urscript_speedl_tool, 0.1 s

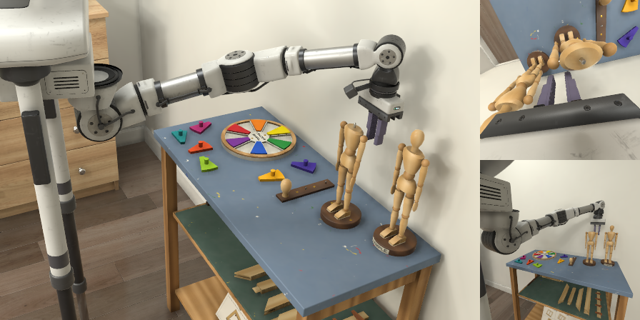R 360 732 1290, 0 100 0, -46 0 89, 20. Base. Camera 993, 2 53 85, 100 -4 0

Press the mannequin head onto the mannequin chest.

speedl(in_tool([-0.002, 0.002, -0.115, 0.07, -0.05, -0.35]), a=5)
rq_move(209)
set_base([0.000, 0.000, 0.00])
